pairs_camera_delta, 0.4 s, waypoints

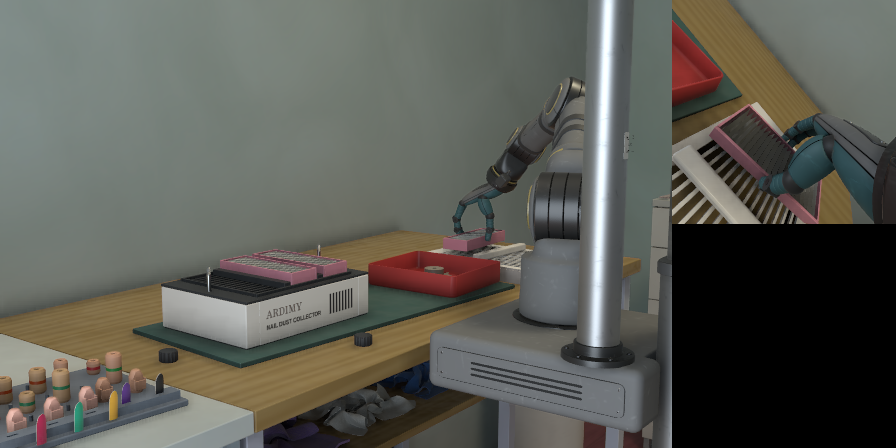R 286 21 1911, 0 99 15, -79 -9 60, 51, tips 13 8 104, 17 71 105, 3 72 105. Base. Camera 385, -1 -99 -15

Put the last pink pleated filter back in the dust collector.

position x=-43 y=-46 z=-59 rotation rx=+0.1 ry=-8.7 rz=-1.3 grip=-14 thumb thumb_x=+1 thumb_y=+17 thumb_z=-2 index index_x=+0 index_y=-12 index_z=-1 middle middle_x=+0 middle_y=-6 middle_z=-1 | base forward=+0 left=+0 turn_left=+0.0
